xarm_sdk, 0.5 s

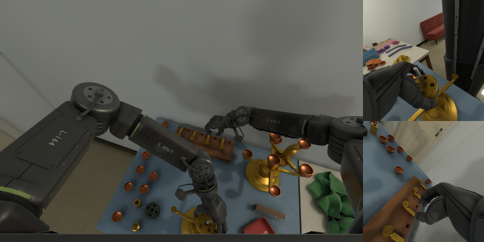R 533 -148 126, 7 -3 -100, 33 95 0, 20, tips 12 23 105, 20 55 105, 5 55 105, -9 34 56, -18 33 50. L 173 -74 196, -29 24 -93, 64 77 0, 59, tips 13 -4 104, 20 -75 105, 5 -76 105, -8 -36 47, -18 -35 43. Base. Head 0 54. Camera 128 -2 790, 58 0 -81, 0 -100 0
right.set_servo_cartesian([532.6, -147.5, 125.7, -179.9, 4.5, 161.0])
right.set_gripper_position(209)
right.move_thumb(12.4, 23.0, 104.5)
right.move_index(19.9, 55.4, 105.4)
right.move_middle(5.5, 55.4, 105.4)
right.move_ring(-8.5, 34.2, 55.5)
right.move_little(-17.7, 32.9, 49.6)
left.set_servo_cartesian([172.9, -73.8, 196.4, -179.8, -22.3, 140.0])
left.set_gripper_position(617)
left.move_thumb(12.8, -4.2, 104.5)
left.move_index(19.9, -74.9, 105.5)
left.move_middle(5.1, -75.8, 105.3)
left.move_ring(-8.4, -36.2, 46.7)
left.move_little(-18.4, -35.5, 42.6)
base.move(0.0, 0.0, 0.0)
head.move(0.1, 54.4)

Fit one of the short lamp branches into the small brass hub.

right.set_servo_cartesian([545.5, -133.2, 74.3, -179.9, 8.2, 161.6])
right.set_gripper_position(205)
right.move_thumb(12.6, 23.7, 104.5)
right.move_index(19.9, 55.5, 105.3)
right.move_middle(5.4, 55.5, 105.4)
right.move_little(-18.2, 33.0, 48.8)
left.set_servo_cartesian([176.6, -76.7, 211.5, -179.8, -22.3, 140.0])
left.set_gripper_position(827)
left.move_thumb(12.7, 6.0, 104.4)
left.move_index(20.0, -85.5, 105.6)
left.move_middle(5.2, -84.8, 105.4)
left.move_ring(-8.4, -35.2, 52.5)
left.move_little(-18.2, -33.3, 48.1)
head.move(0.2, 54.4)
